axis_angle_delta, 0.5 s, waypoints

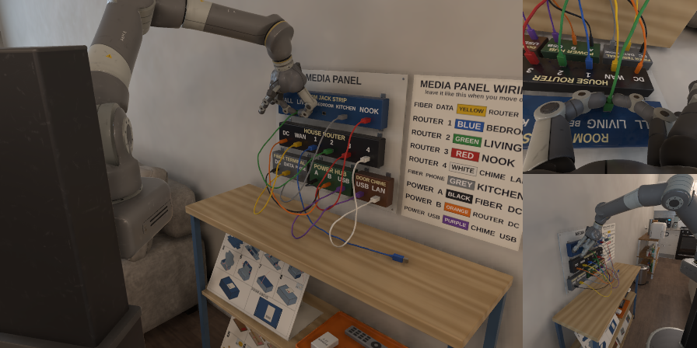R 730 -269 334, 40 -17 -90, 47 88 4, 9, tips 0 -18 158, 30 126 155, 0 14 160, -30 125 157. Base. Camera -561 -465 582, 92 23 -33, 23 -97 -3

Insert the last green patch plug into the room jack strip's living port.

position: 1.2 -0.7 0.0; rotation: -0.19 -0.98 -0.10 0.1; gripper: 0.0; thumb: 0.0 0.7 -0.3; index: 0.0 0.0 0.1; middle: 0.0 -1.1 -0.5; ring: 0.0 0.3 -0.3
base: 0.0 0.0 0.0
